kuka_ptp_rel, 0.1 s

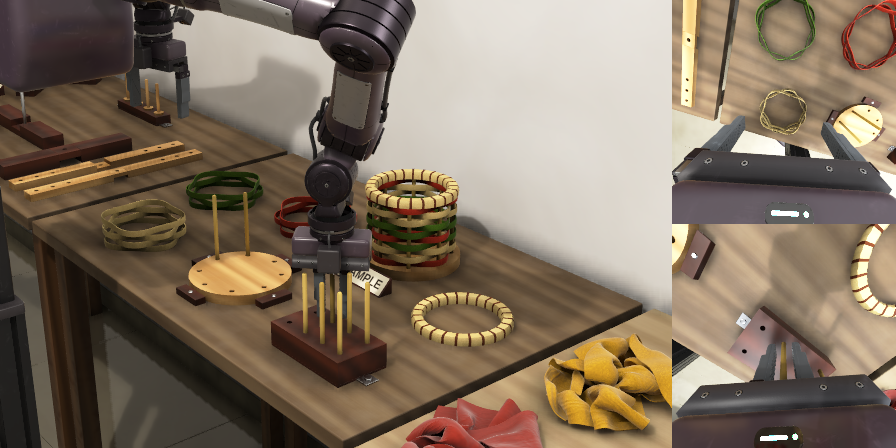R joints 72 58 -122 106 -46 -21 87, 332 -275 64, 0 0 -100, 71 -71 0, 22. L joints 100 67 -118 121 -72 -7 -23, 372 284 237, 0 0 -100, 26 -97 0, 110. Torso joints 900. Base. Camera -565 -1444 821, 56 73 -39, 79 -61 -1

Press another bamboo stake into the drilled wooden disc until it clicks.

R: PTP_REL {A1 0.01, A2 -0.04, A3 0.02, A4 -0.06, A5 -0.06, A6 0.07, A7 0.00}
R: GRIP(0.1)
